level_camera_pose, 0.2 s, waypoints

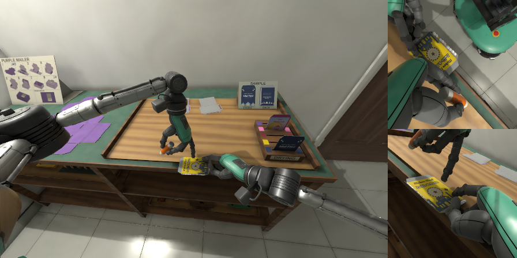R 40 453 253, -46 88 12, -36 -31 88, 0, tips 33 78 95, 29 113 120, 6 40 64, -10 38 59, -22 37 54. L -118 362 308, -65 75 -4, -72 -61 34, 12, tips 16 -32 124, 21 -59 127, 4 -58 126, -18 -140 103, -20 -37 55. Base. Head 18 29. Camera 1205, -5 67 74, 100 7 0
R510613313454588512464469588000t500500500i500500500m500500500r500500500l500500500 L471591327435575496428439534012t500500500i500500500m500500500r500500500l500500500 B500500500 E500500

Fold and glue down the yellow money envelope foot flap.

R510614313454588511464470588000i499495502m500500501 L471594327435575496428439534000t501489497i499508497m500505498l500501501
